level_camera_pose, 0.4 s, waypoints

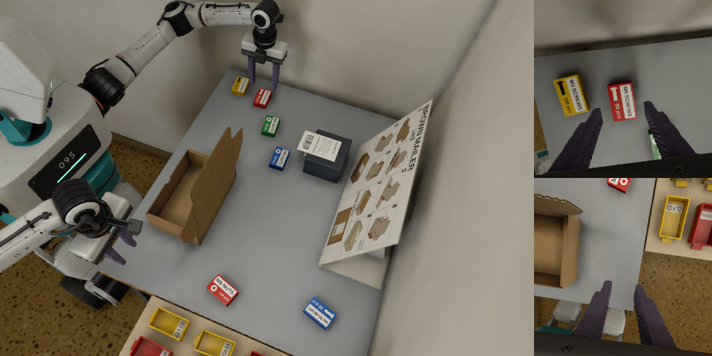R -297 847 325, 2 100 5, -38 5 -92, 34. L 13 930 933, 0 100 0, 94 0 -34, 63. Base. Camera 1010, 2 85 52, 100 -3 0
R426712331502600505462505408034 L503733483500600500594500466063 B500500500

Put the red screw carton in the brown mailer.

L503749483500600500594500467060
